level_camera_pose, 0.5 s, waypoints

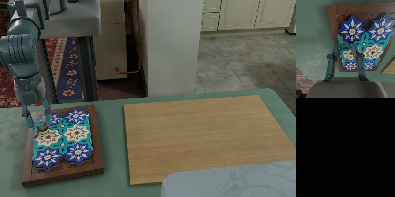R -317 567 679, 0 100 0, 97 0 23, 38. Camera 637, 0 59 81, 100 0 0
R421642420500600500597500523038

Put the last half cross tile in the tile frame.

R421645420500600500597500523028
